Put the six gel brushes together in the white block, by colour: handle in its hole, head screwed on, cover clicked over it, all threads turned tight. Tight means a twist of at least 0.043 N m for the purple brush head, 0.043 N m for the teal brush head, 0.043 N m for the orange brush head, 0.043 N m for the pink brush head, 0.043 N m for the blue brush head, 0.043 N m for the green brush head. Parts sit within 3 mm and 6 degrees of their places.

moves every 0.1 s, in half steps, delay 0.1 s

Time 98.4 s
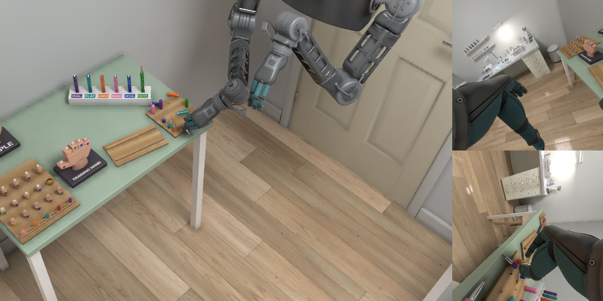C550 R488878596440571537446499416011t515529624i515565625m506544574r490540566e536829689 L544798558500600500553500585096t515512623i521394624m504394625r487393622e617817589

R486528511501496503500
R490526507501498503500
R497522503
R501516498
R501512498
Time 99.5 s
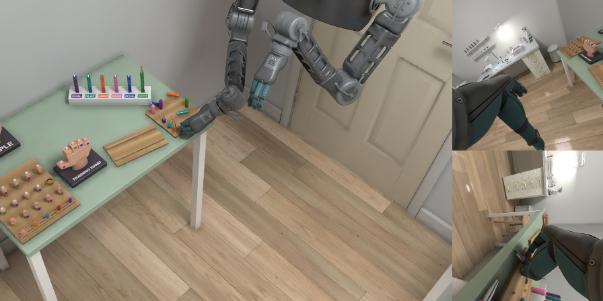C550 R485887598437569537448498414010t515530624i515565625m506544574r490540566e535828689 L544798558500600500553500585096t515512623i521394624m504394625r487393622e617817589

Rt499504500i500496500
Ri500496500
Rt500504500
Rt501503499
Rt501509497i501492497m500500498r500500498
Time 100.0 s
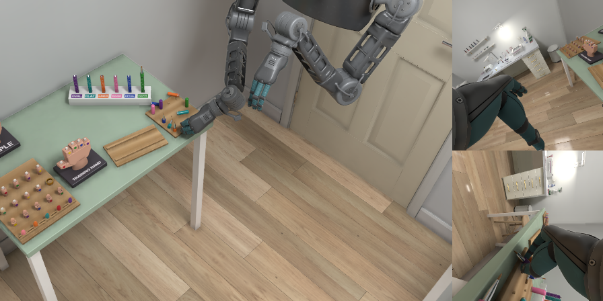C550 R485887598437569537448498414003t515534625i515560626m506544574r490540566e535828689 L544798558500600500553500585096t515512623i521394624m504394625r487393622e617817589

Rt502514495i503486495m500500497r500500497
Rt502514495i503485494
R500492500t502515495m500500497r500500497
R500480500m500500497r500500497
R500462500m500500497
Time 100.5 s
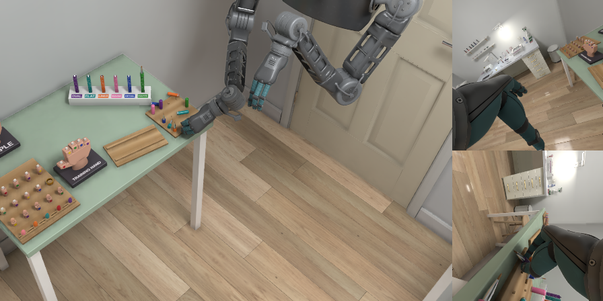C550 R485886598437569537448499414001t515536624i517559625m506544571r490540563e535828689 L544798558500600500553500585096t515512623i521394624m504394625r487393622e617817589

R500448500m500500497r500500497
R500446500
R498454499m500500497r500501497
R500470500
R500486500m500500497r500501498
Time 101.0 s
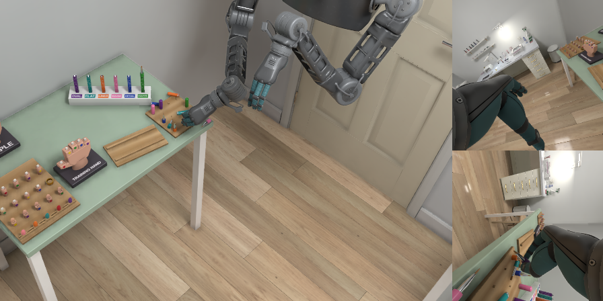C550 R485875598437569537448498414001t515535624i517559625m506544567r490541558e534828692 L544798558500600500553500585096t515512623i521394624m504394625r487393622e617817589

hold
hold
R482480505495506491500i501487495m500501498r500501499
R467460512490514483500
R448452519484518478500t502513496i501488496r500502499e483496508
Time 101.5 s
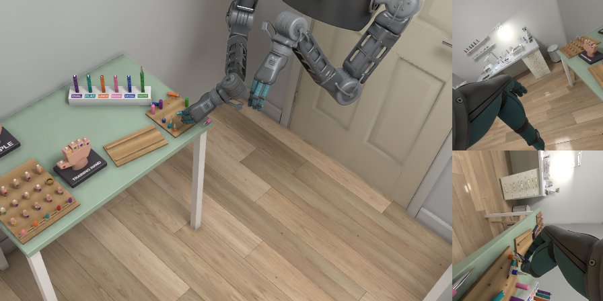C550 R484872599439570537447499415001t515535624i516559625m506544564r490542556e534828692 L544798558500600500553500585096t515512623i521394624m504394625r487393622e617817589

R443458521480520476500e481494509
R438466523478522475500
R438472523478522475500
R438476523478522475500
R439478525477522477500
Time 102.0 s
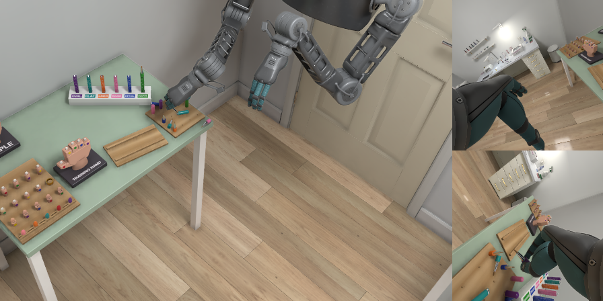C550 R471863604463587532433498426002t516536624i516559625m506545563r490544555e530827694 L544798558500600500553500585096t515512623i521394624m504394625r487393622e617817589

R438482527475522478500
R438486527474522480500
R438488527474522480500
R439488525473522482500
R439490525473524482500
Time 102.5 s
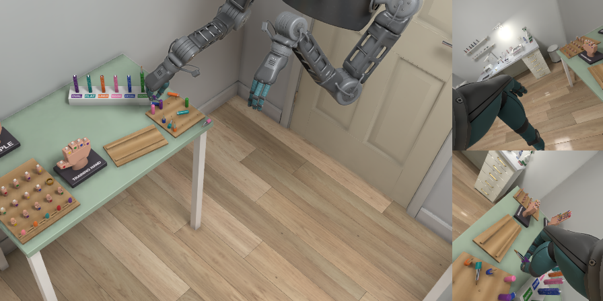C550 R455858610487598516419499441002t516536624i516559625m506545563r490544555e528826694 L544798558500600500553500585096t515512623i521394624m504394625r487393622e617817589

R439492525472524483500
R438492527472522485500
R440494528469522486500
R440494528468522488500
R442496527470522489500
